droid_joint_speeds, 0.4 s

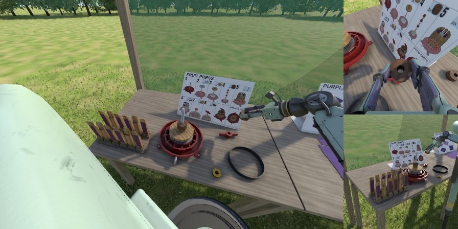R joints 60 92 -81 89 -55 68 -50, 807 15 937, 18 68 -71, 97 -25 0, 47. Torso joints 619. Base. Camera 220 51 1352, 56 45 -69, 62 -78 0

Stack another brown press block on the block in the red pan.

[0.04, 0.16, 0.20, 0.43, 0.14, 0.03, 0.24, 0.64, 0.000, 0.000, 0.000, 0.000]
